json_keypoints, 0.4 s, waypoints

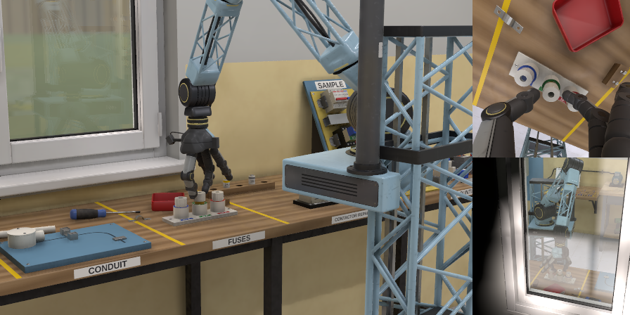R 531 200 88, -1 -1 -100, 33 -94 0, 42, tips 0 -34 176, 30 123 159, 0 32 178, -30 125 157. Camera -1004 1473 547, 72 -67 -18, -68 -73 0
{"arm": {"points": [531.7, 200.5, 207.6, 520.4, 228.8, 87.4, 541.1, 170.4, 87.7], "thumb": [0.0, -33.7, 175.7], "index": [30.3, 122.6, 158.9], "middle": [0.0, 31.5, 178.2], "ring": [-30.3, 125.0, 156.7]}}

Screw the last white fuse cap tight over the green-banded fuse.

{"arm": {"points": [531.1, 200.7, 208.3, 502.6, 212.8, 88.4, 558.3, 186.7, 88.3], "thumb": [0.0, -33.8, 175.4], "index": [30.3, 125.0, 156.6], "middle": [0.0, 31.4, 178.3], "ring": [-30.3, 124.9, 157.2]}}
